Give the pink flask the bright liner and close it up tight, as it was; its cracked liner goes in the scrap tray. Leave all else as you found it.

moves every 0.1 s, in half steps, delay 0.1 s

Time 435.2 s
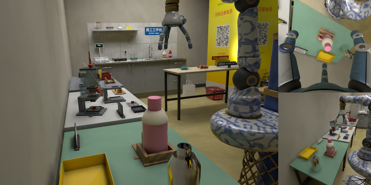C513 R538499488500600499522499403142t500418647i571541647m429541647e617455483

hold
R500494500
R500482500e500482500
R500468500e500464500
R500454500e500456500
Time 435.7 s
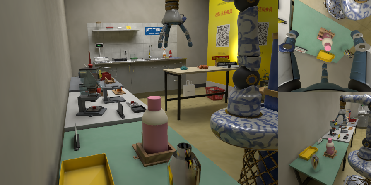C513 R538496488500600499522499403142t500418647i571541647m429541647e617454483

R500448500e497458501
R500450500e497458501
R500456500e500458500
R500460500e500458500
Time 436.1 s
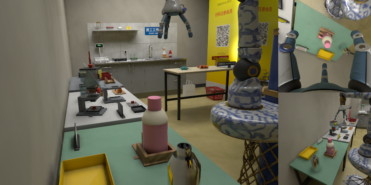C513 R538486488500600499523499403142t500418647i571541647m429541647e617445483

R500460500e500458500
R500462500e500458500
R500470500e503458499
hold
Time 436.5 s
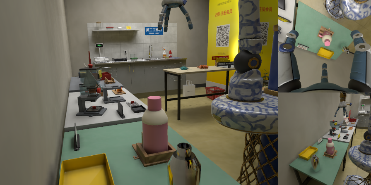C513 R538477488500600499523499403142t500418647i571541647m429541647e617436483

hold
hold
hold
hold
B503501500
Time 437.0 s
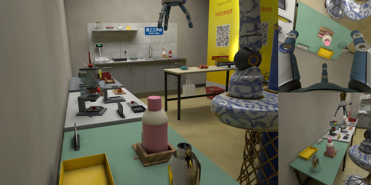C513 R538477488500600499522499403142t500418647i571541647m429541647e617433483

B510503500
B520507500
B530510500
R496500498 B536513500
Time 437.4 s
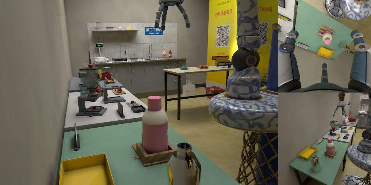C513 R533477485499600499522499403142t500418647i571541647m429541647e613433481

B539514500
B538513500
B534511500
B527509500
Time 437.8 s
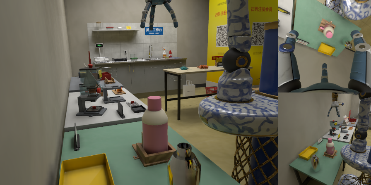C513 R518477476500600499522499403142t500418647i571541647m429541647e599433472

B517506500
B507503500
hold
hold
